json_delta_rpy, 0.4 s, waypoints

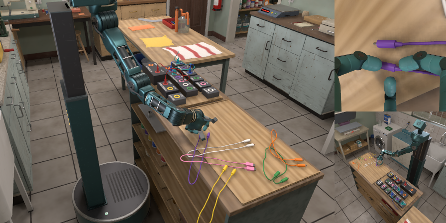R 406 -433 907, 44 13 -89, -86 -24 -46, 28, tips 0 -23 137, 19 11 137, -19 11 137. Base. Camera -180 -1329 1717, 34 77 -54, 92 -40 1

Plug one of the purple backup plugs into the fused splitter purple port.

{"arm": {"position": {"x": 1.0, "y": 0.2, "z": -14.7}, "rotation": {"roll": -0.2, "pitch": -0.1, "yaw": -0.1}, "thumb": {"thumb_x": 0.0, "thumb_y": 0.0, "thumb_z": -0.1}, "index": {"index_x": 0.1, "index_y": -0.1, "index_z": -0.1}, "middle": {"middle_x": 0.1, "middle_y": 0.4, "middle_z": -0.1}}}
